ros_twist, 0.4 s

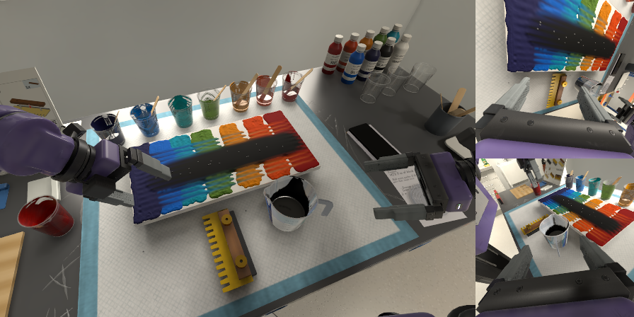R 331 -292 178, 22 85 -47, 97 -25 0, 94. L 381 157 166, 14 -50 -85, 22 -82 52, 94. Base. Head -5 52. Camera 125 -6 566, 61 -5 -79, -9 -100 0

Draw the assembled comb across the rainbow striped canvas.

right_twist: {linear: {x: 0.000, y: 0.000, z: 0.000}, angular: {x: 0.00, y: 0.00, z: 0.00}}
right_gripper: {position: 0.094}
left_twist: {linear: {x: 0.001, y: 0.170, z: 0.029}, angular: {x: -0.59, y: -0.15, z: -0.02}}
left_gripper: {position: 0.094}
cmd_vel: {linear: {x: 0.000, y: 0.000}, angular: {z: 0.000}}
head: {pan: 0.00, tilt: 0.00}
